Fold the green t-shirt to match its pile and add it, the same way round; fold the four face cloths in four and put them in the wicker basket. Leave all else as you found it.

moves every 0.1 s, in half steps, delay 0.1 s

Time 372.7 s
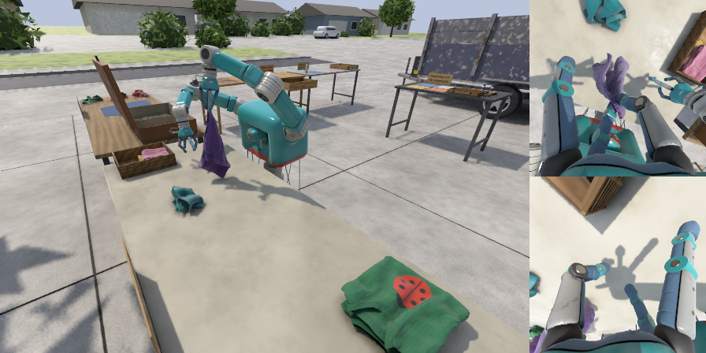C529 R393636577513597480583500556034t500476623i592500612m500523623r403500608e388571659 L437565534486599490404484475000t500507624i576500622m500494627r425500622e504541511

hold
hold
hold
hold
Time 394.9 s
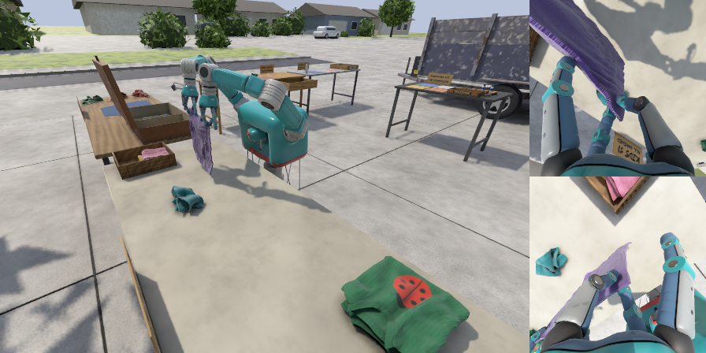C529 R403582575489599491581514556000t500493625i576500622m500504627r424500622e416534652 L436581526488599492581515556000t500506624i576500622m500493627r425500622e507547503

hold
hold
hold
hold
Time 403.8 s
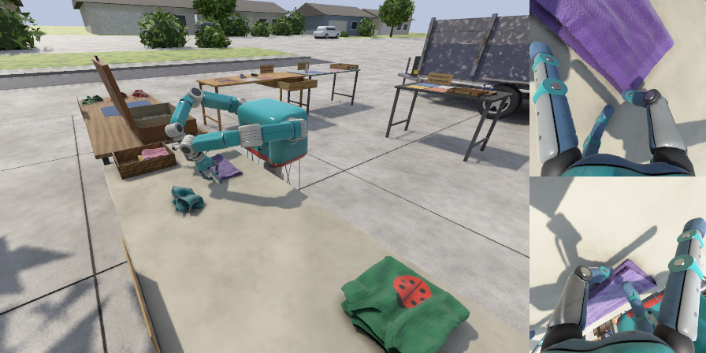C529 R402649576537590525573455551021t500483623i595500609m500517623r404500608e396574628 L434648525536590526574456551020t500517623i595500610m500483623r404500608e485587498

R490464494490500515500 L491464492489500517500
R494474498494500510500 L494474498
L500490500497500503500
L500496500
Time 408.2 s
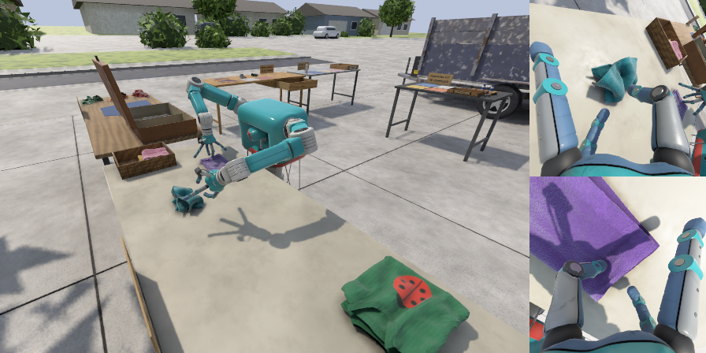C529 R419651591505600492447509584045t500471623i595500609m500529623r404500608e392562654 L438624456427557538452418530040t500527623i595500610m500473623r404500608e537584476

R502504501500498500500 L493506486504486501500
L496504492503492500500
R502500501 L500500497
hold
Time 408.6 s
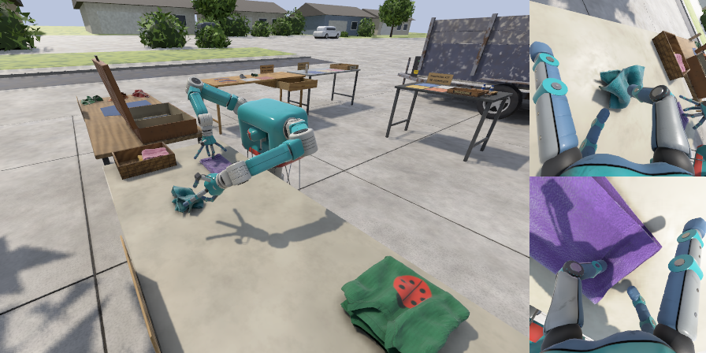C529 R419652591506600492446509584045t500471623i595500609m500529623r404500608e391563654 L436626453424555533449417522040t500527623i595500610m500473623r404500608e537586476

hold
hold
R500504503
R500510506
R500508506
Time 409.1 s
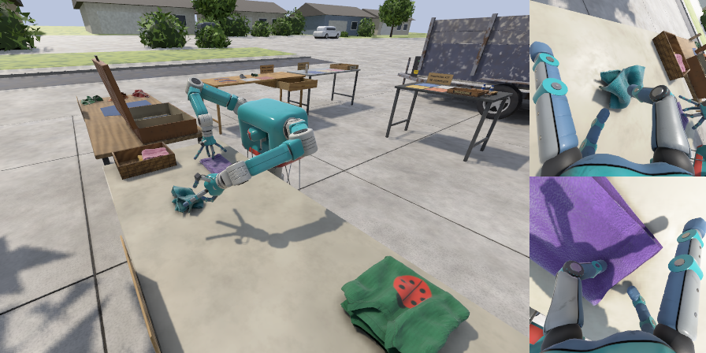C529 R419653591506600492446509584045t500471623i595500609m500529623r404500608e391564653 L436626453424555533449417522040t500527623i595500610m500473623r404500608e537586476

hold
hold
R502500501
R502502501
hold
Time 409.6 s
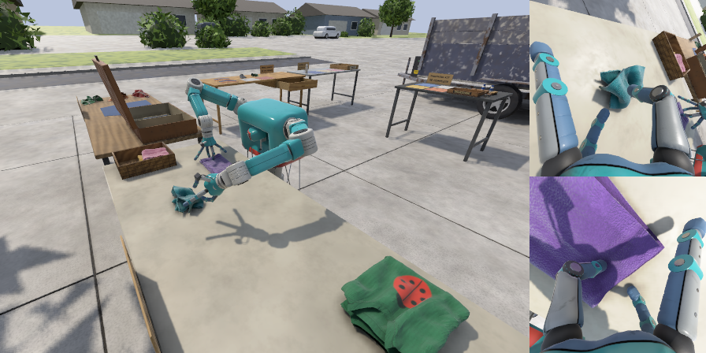C529 R419654592506600492446509584045t500471623i595500609m500529623r404500608e391565653 L436626453424555533449417522040t500527623i595500610m500473623r404500608e537586476

hold
R502502501
hold
R502504501t500500501
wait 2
Rt500501500m500500501
Rt500505500m500497501
Rt500506500m500496501
Rt500506500
Rt500506499m500495500
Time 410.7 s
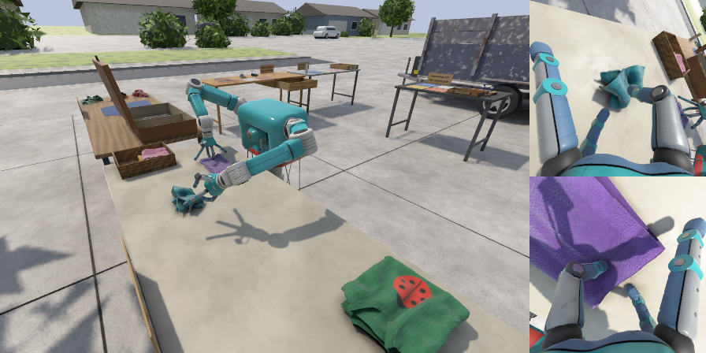C529 R419654592505600492446509584041t500473624i595500609m500528623r404500608e391565653 L436626453424555533449417522040t500527623i595500610m500473623r404500608e537586476

Rt500506499m500495500
Rt500506499m500495500
R500502503t500505500m500496500
Rt500504500m500496500
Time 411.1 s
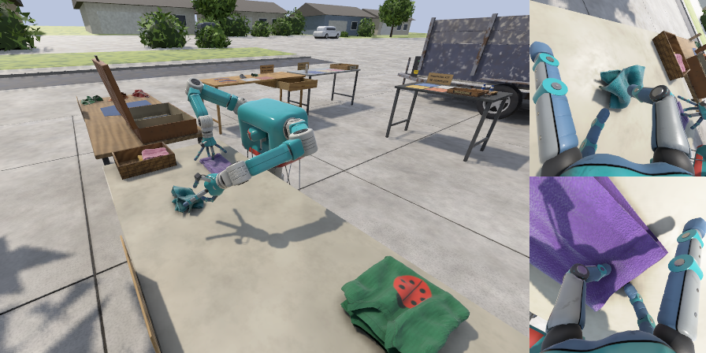C529 R419655592506600492446510584030t500479623i595500609m500522623r404500608e391565653 L436626453424555533449417522040t500527623i595500610m500473623r404500608e537586476

R500502503502500501500t500504500m500495500
Rt500505500
Rt500505500m500495500
Rt500499500m500495500
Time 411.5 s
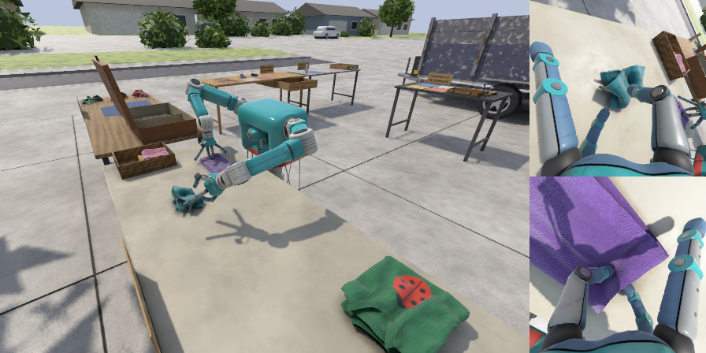C529 R419654591505600492446510584021t500483623i595500609m500518623r404500608e391565653 L436626453424555533449417522040t500527623i595500610m500473623r404500608e537586476

Rt500498500m500495500
Rm500495500
Rm500495500
Rm500495500
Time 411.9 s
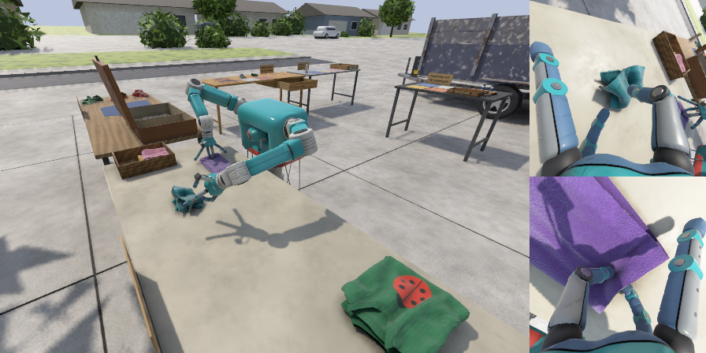C529 R419655592505600492446509584015t500484622i595500609m500513623r404500608e391565653 L436626453424555533449417522040t500527623i595500610m500473623r404500608e537586476

Rm500494500
Rm500494500
Rm500494500
Rm500492501
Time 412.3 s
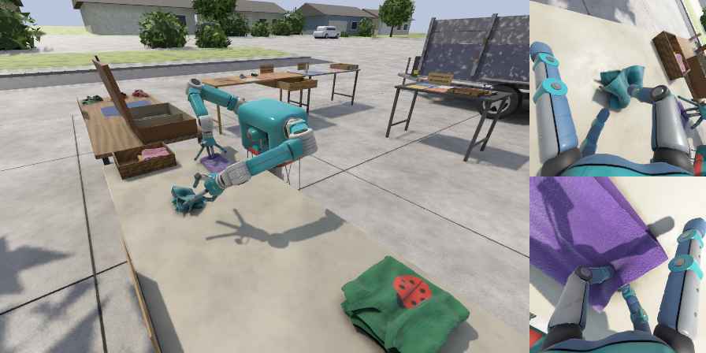C529 R419655592505600492446509584010t500484622i595500609m500507624r404500608e391565653 L436626453424555533449417522040t500527623i595500610m500473623r404500608e537586476

Rm500492500
Rt500505498i500500499m500490493r500500501
Rt500513494i498500502m500482485r502500502
Rt500518490i495500504m500476478r505500504
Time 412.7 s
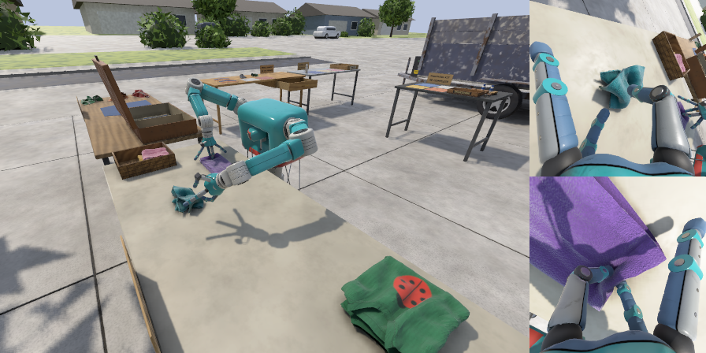C529 R419654592505600492446509584005t500483623i595500610m500501625r404500608e391565653 L436626453424555533449417522040t500527623i595500610m500473623r404500608e537586476

Rt500516491i494500504m500476480r505500504
Rt500515492i494500504m500476481r505500504
Ri494500504r505500504
Ri494500504r505500504
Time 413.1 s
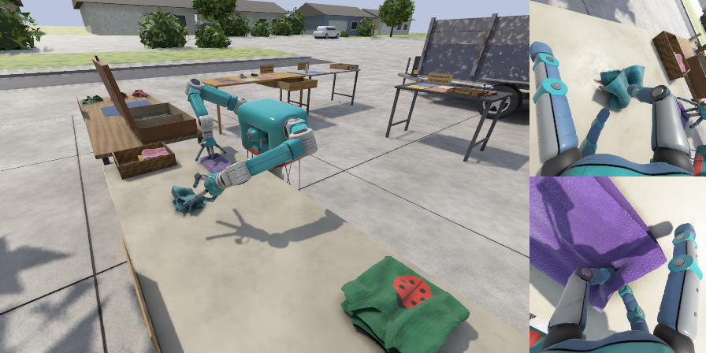C529 R419655592505600492446509584003t500486621i588500615m500502624r408500612e391565653 L436626453424555533449417522040t500527623i595500610m500473623r404500608e537586476

Ri494500503r506500504
Ri494500503r506500504
Ri494500503r506500503
Ri495500503r506500503
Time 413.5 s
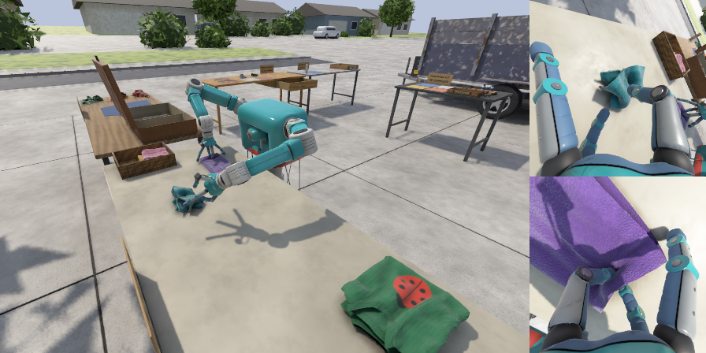C529 R419655592505600492446509584003t500486621i581500619m500502624r415500617e391565653 L436626453424555533449417522040t500527623i595500610m500473623r404500608e537586476

Ri496500502r506500503
Rr505500503
Rr504500502
Rr503500502
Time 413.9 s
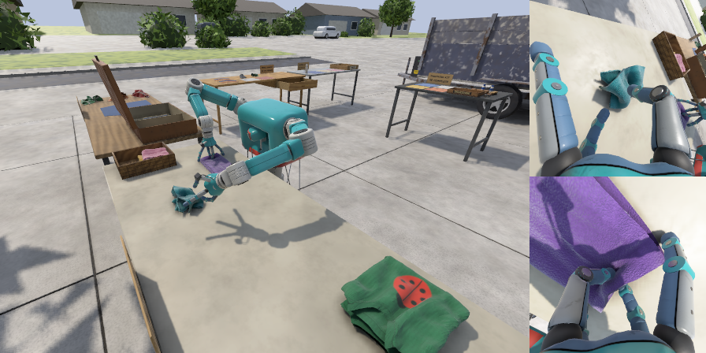C529 R419655592505600492446509584003t500486621i576500622m500502624r421500620e391565653 L436626453424555533449417522040t500527623i595500610m500473623r404500608e537586476

hold
hold
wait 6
R500496503
R500488503
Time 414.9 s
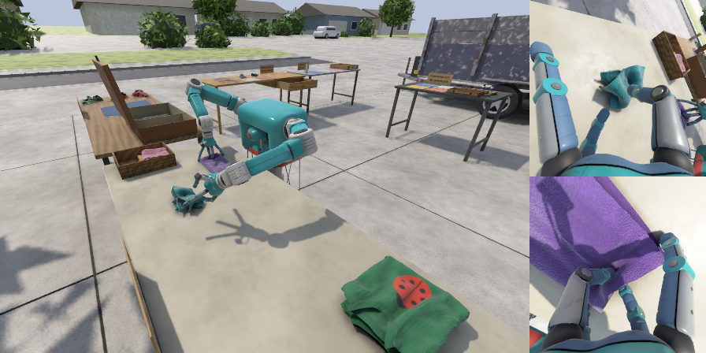C529 R419655592505600492446509584003t500486621i576500622m500502624r424500622e391565653 L436626453424555533449417522040t500527623i595500610m500473623r404500608e537586476

R500474503
R502460501
R503450500e511472515
R500442500
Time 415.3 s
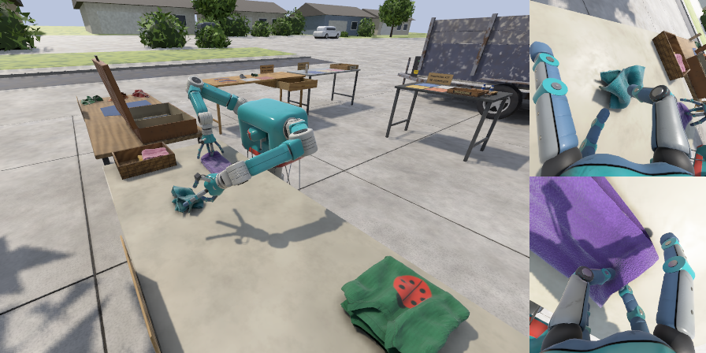C529 R419649592505600493446509584002t500486621i576500622m500502624r424500622e391563655 L436626453424555533449417522040t500527623i595500610m500473623r404500608e537586476

R500438500
R499438502502502501500
R497438503503506503500
R497438503506506502500
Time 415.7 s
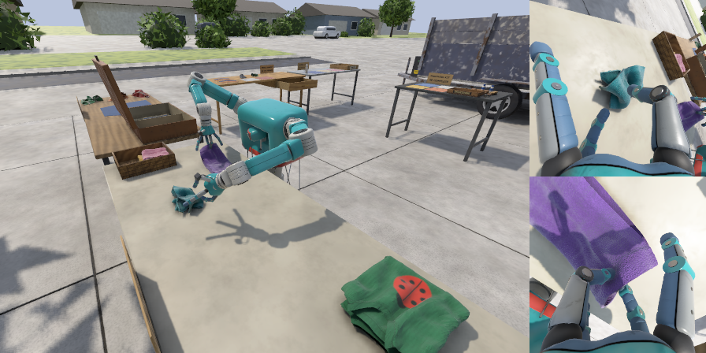C529 R418636592504600493447508584002t500486621i576500622m500502624r424500622e394557659 L436626453424555533449417522040t500527623i595500610m500473623r404500608e537586476

R496438505506506502500
R495438506503508503500e517472514
R494440508503508503500e517474514
R492440509506506502500e515478513
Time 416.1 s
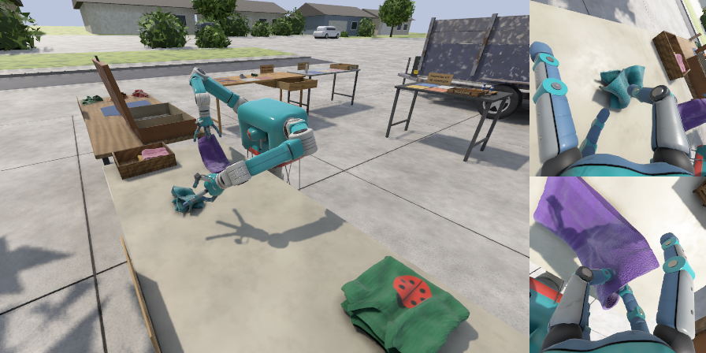C529 R417623593502600496452504588002t500487621i576500622m500502624r424500622e397551662 L436626453424555533449417522040t500527623i595500610m500473623r404500608e537586476

R492448509504504501500
R492456506503504503500
R496470505
R500482503502502501500
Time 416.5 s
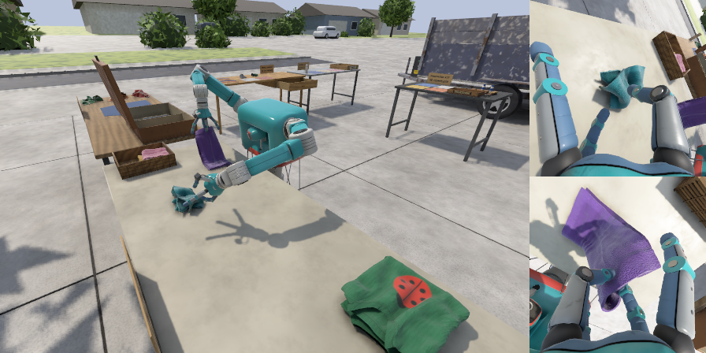C529 R415613594500600499455501589002t500487621i576500622m500502624r424500622e400548665 L436626453424555533449417522040t500527623i595500610m500473623r404500608e537586476

R499490502
hold
R502498501
hold
hold
